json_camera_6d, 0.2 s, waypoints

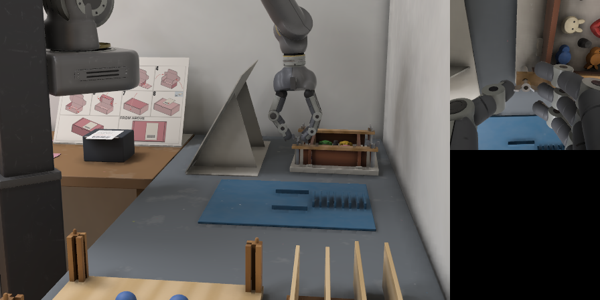R 191 -48 1717, 6 98 20, 98 -2 -19, 29, tips 0 -26 176, 30 21 178, 0 27 179, -30 23 177. Base. Camera 453, -1 -97 -23
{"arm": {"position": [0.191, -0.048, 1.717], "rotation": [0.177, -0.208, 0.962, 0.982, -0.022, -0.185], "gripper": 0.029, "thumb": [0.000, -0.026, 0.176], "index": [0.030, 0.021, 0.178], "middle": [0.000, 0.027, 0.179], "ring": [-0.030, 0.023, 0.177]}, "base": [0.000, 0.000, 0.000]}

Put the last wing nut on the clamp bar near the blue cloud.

{"arm": {"position": [0.191, -0.047, 1.717], "rotation": [0.177, -0.209, 0.962, 0.982, -0.023, -0.185], "gripper": 0.014, "thumb": [0.000, -0.023, 0.174], "index": [0.030, 0.021, 0.178], "middle": [0.000, 0.021, 0.178], "ring": [-0.030, 0.023, 0.177]}, "base": [0.000, 0.000, 0.000]}
